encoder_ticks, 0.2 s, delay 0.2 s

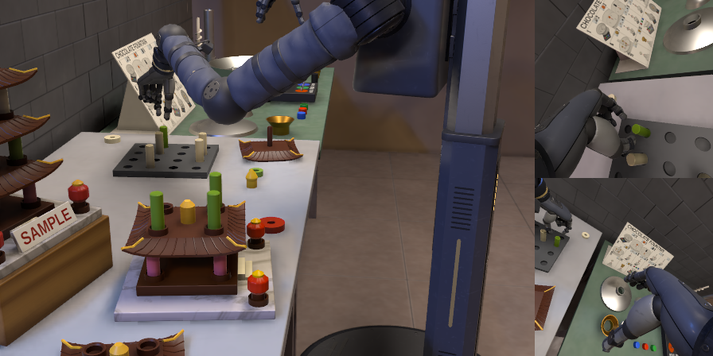R joints 95 84 -73 131 -102 79 -135, 438 -320 316, 0 0 -100, 100 5 0, 96, tips 15 -12 123, 21 106 124, 4 106 125, -13 107 122, -28 104 102. L joints 53 4 -46 72 34 -71 8, 645 -32 108, 0 1 -100, -82 57 0, 19, tips 15 -24 124, 15 -71 126, 6 -44 74, -10 -40 66, -21 -39 60. Torso joints 672. Base. Camera -232 1452 540, 35 -87 -34, -93 -37 0
3127,3001,1212,3535,893,2949,511,96,15,-12,123,21,106,124,4,106,125,-13,107,122,-28,104,102,2648,2099,1528,2863,2432,1236,2141,19,15,-24,124,15,-71,126,6,-44,74,-10,-40,66,-21,-39,60,672,0,0,2048

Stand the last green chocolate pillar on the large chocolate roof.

3127,3002,1212,3535,893,2948,511,96,15,-12,123,21,106,124,4,106,125,-13,107,122,-28,104,102,2642,2093,1525,2851,2425,1252,2141,19,15,-24,124,15,-71,126,6,-44,74,-10,-40,66,-21,-39,60,672,0,0,2048
